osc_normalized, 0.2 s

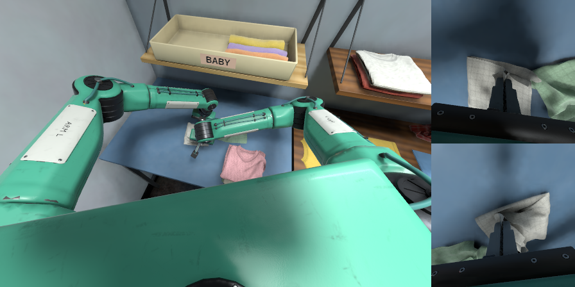R 522 -11 39, 40 8 -91, 32 92 22, 2. L 622 -20 40, 12 24 -96, -35 -90 -27, 2. Base. Camera 122 -13 686, 49 -9 -87, -18 -98 0

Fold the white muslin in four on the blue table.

[-0.014, -0.046, -0.040, -0.142, 0.080, -0.017, 0.95, -0.012, -0.027, -0.042, -0.130, 0.055, 0.005, 0.95, 0.000, 0.000, 0.000]
